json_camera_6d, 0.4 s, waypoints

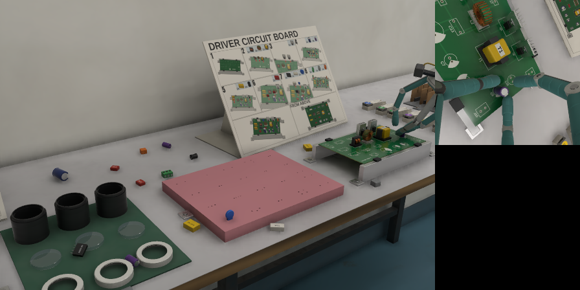R 455 -44 1133, -33 61 72, 43 -58 69, 22, tips 0 -18 200, 13 8 199, -16 10 200. Base. Camera 457, 0 -92 -38
{"arm": {"position": [0.455, -0.044, 1.133], "rotation": [-0.837, -0.543, 0.070, 0.434, -0.581, 0.688], "gripper": 0.022, "thumb": [0.000, -0.018, 0.200], "index": [0.013, 0.008, 0.199], "middle": [-0.016, 0.010, 0.200]}, "base": [0.000, 0.000, 0.000]}

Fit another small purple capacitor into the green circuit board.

{"arm": {"position": [0.455, -0.055, 1.128], "rotation": [-0.837, -0.543, 0.070, 0.434, -0.581, 0.688], "gripper": 0.024, "thumb": [0.000, -0.019, 0.200], "index": [0.016, 0.009, 0.200], "middle": [-0.016, 0.010, 0.200]}, "base": [0.000, 0.000, 0.000]}
